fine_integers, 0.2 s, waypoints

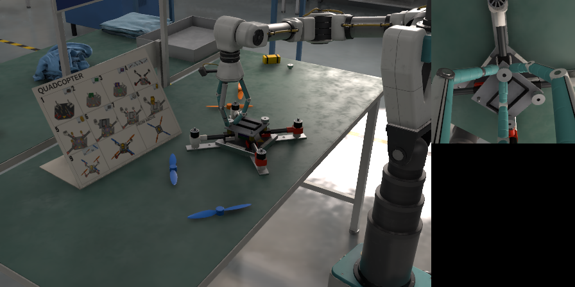R 484 241 88, 0 0 -100, 34 -94 0, 20, tips 0 -15 199, 15 9 199, -15 9 199. Base. Camera -512 1300 817, 62 -62 -49, -71 -71 0
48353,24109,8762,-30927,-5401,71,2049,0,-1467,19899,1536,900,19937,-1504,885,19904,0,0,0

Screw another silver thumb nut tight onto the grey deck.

48427,23981,8976,-29325,-11201,-106,2256,0,-1667,19899,1549,816,19913,-1604,985,19904,-2,5,0
